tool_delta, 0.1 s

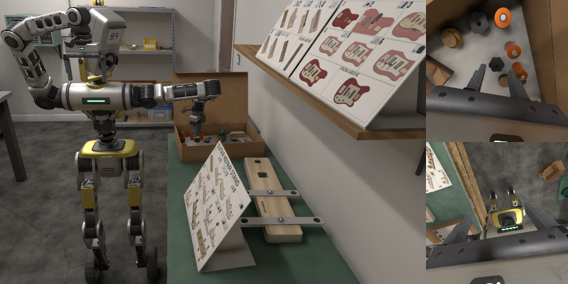R -457 271 1118, 0 100 0, -99 0 -13, 110. L -67 705 1628, 0 100 0, 40 0 92, 46. Base. Camera 783, 2 42 91, 100 -4 0

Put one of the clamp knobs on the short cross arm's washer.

R500500500 L500500526500500500500 B500500500
